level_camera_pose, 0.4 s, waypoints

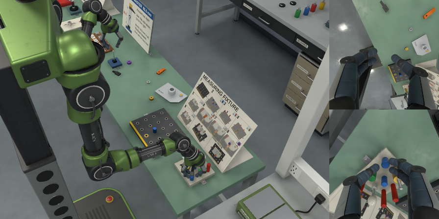R 131 1307 841, 0 100 0, -99 0 13, 20, tips 0 -19 145, 12 18 146, -12 18 146. L -274 1037 1461, 0 100 0, 100 0 8, 32, tips 0 25 146, 12 -24 147, -12 -24 146. Base. Camera 1367, 0 72 69, 100 0 0
R533827460500600500401500513020t500500500i500500500m500500500 L431759615500600500600500508032t500500500i500500500m500500500 B500500500

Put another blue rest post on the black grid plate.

R533830460500600500401500513021 L431759615500600500600500508033i500500499
